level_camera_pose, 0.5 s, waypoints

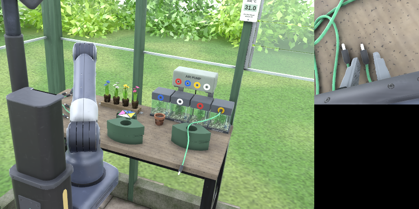R -419 718 1576, -40 87 30, 59 -1 80, 29. Base. Camera 746, 3 41 91, 100 -7 0
R395679644460587530559499580029 B500500500

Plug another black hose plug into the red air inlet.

R393683645460587530559499580029
